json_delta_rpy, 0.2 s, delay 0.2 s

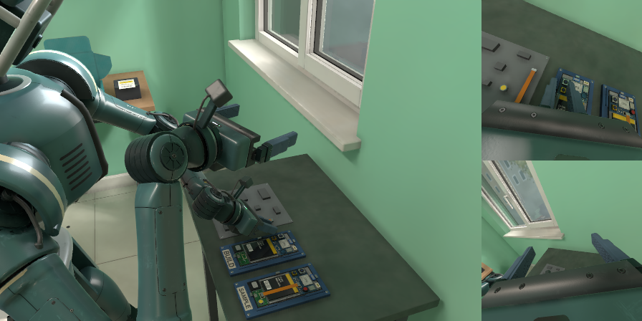R 436 -111 470, 78 60 -16, 59 -80 -12, 110. L 515 109 51, 76 15 -63, 24 -97 5, 21. Base. Camera 299 -669 757, 15 84 -53, 98 -20 -3

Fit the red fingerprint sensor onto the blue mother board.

{"left": {"position": {"x": -12.3, "y": 14.2, "z": 0.2}, "rotation": {"roll": -4.9, "pitch": 3.8, "yaw": 10.9}}}
